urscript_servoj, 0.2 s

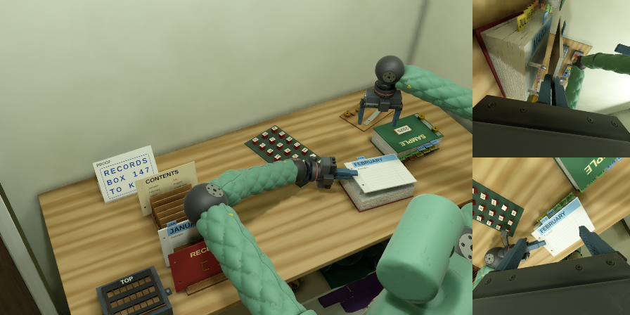R joints 113 88 -91 118 -79 108 80, 550 -571 258, 0 0 -100, -75 -66 0, 102. L joints 98 -7 -118 84 30 51 -30, 529 -457 97, -69 -72 -9, -3 -9 100, 5. Torso joints 539. Base. Camera -101 680 1388, 52 -49 -70, -68 -73 -1
servoj([1.9706, 1.5392, -1.5939, 2.0643, -1.3818, 1.8882, 1.3986]) # right
rq_move(18) # right
servoj([1.7147, -0.1288, -2.0595, 1.4639, 0.5216, 0.8816, -0.5260]) # left
rq_move(244) # left
set_torso([0.539])
set_base([0.000, 0.000, 0.0000])

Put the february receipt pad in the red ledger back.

servoj([1.7082, -0.1294, -2.0594, 1.4607, 0.5202, 0.8835, -0.5295]) # left
rq_move(255) # left
set_base([0.000, 0.000, 0.0003])
